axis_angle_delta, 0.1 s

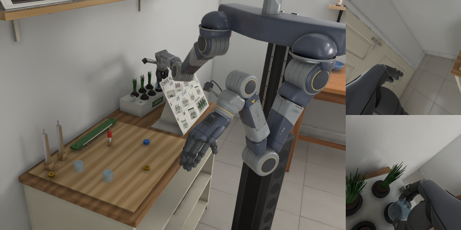R -88 -828 121, 0 0 -100, -59 -81 0, 36, tips 16 21 124, 24 72 125, 7 71 125, -10 41 58, -22 41 52. L 428 145 325, 0 0 -100, -100 0 0, 96, tips 15 12 123, 21 -106 124, 4 -106 125, -13 -107 122, -28 -104 102. Base. Camera 959 704 835, -54 -71 -45, -81 58 5

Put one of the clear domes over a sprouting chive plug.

right position: 0.0 0.0 -0.6; rotation: -0.95 0.08 -0.29 0.1; gripper: 2.1; thumb: 0.0 0.8 -0.1; index: 0.0 -0.3 -0.1; middle: 0.0 -0.3 -0.1; ring: 0.0 -0.1 0.0; little: 0.1 -0.1 0.1
left position: 0.0 0.0 0.0
base: 0.0 0.0 0.0
